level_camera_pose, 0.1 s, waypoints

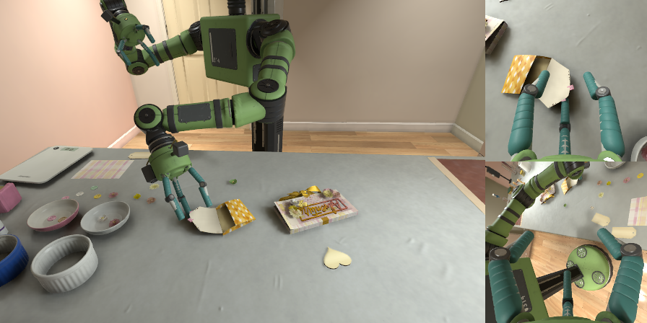R -299 110 851, 53 63 -58, -83 22 -51, 102. L -125 370 435, 42 69 -59, -50 -36 -79, 62. Camera 412, -2 50 86, 100 4 0
R425528463553563442417522449102 L469593359542569441450464421062

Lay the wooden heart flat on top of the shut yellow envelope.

L470588359542569442451464421062
